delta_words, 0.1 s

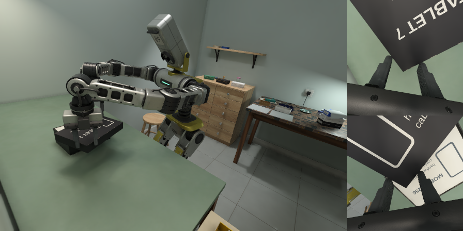R -332 366 725, 1 100 0, -90 1 -44, 44. L -269 366 497, 0 100 0, 90 0 44, 46. Base. Camera 526, 5 41 91, 99 -11 0

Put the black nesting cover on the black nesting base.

R left 1 up 1 tipaway 0 close 1 L left 2 up 1 away 3 tipaway 0 close 2 B500500458
